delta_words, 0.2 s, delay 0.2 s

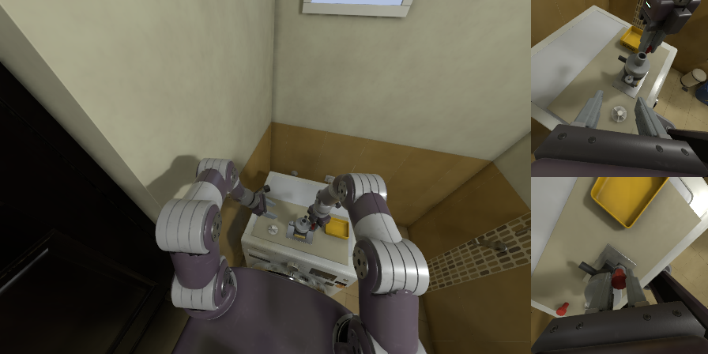R 241 795 410, 0 100 -1, 52 -1 -86, 25. L 39 740 458, 69 72 7, 10 0 -100, 57. Base. Camera 919, 0 74 67, 100 0 0

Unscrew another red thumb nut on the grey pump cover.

R right 1 down 1 near 1 ccw 41 open 15 L right 0 B500500500
